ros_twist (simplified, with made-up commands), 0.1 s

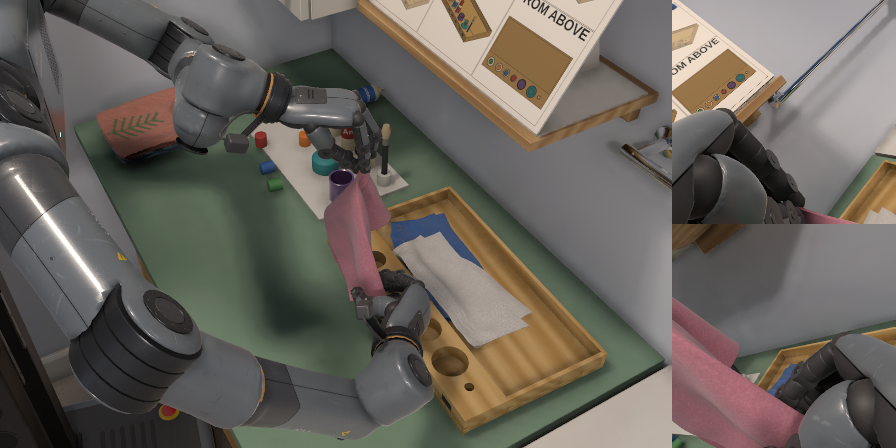R 504 -232 161, -31 86 -40, 94 33 -1, 22, tips 17 25 124, 25 63 125, 6 65 125, -14 63 121. L 506 -159 336, 42 -8 -90, -88 20 -43, 0, tips 16 -39 123, 24 -49 124, 6 -49 123, -13 -47 121. Camera 261 -930 991, 19 70 -69, 96 -27 -1

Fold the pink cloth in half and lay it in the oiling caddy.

right_twist: {linear: {x: 0.000, y: 0.000, z: 0.000}, angular: {x: 0.00, y: 0.00, z: 0.00}}
right_gripper: {position: 0.013}
right_thumb: {thumb_x: 0.000, thumb_y: 0.016, thumb_z: 0.000}
right_index: {index_x: -0.002, index_y: -0.019, index_z: 0.001}
right_middle: {middle_x: 0.000, middle_y: -0.015, middle_z: 0.000}
right_ring: {ring_x: 0.002, ring_y: -0.018, ring_z: 0.008}
left_twist: {linear: {x: 0.000, y: 0.000, z: 0.000}, angular: {x: 0.00, y: 0.00, z: 0.00}}
left_gripper: {position: 0.000}
left_thumb: {thumb_x: 0.000, thumb_y: 0.000, thumb_z: 0.000}
left_index: {index_x: 0.000, index_y: 0.000, index_z: 0.000}
left_middle: {middle_x: 0.000, middle_y: 0.000, middle_z: 0.000}
left_ring: {ring_x: 0.000, ring_y: 0.000, ring_z: 0.000}
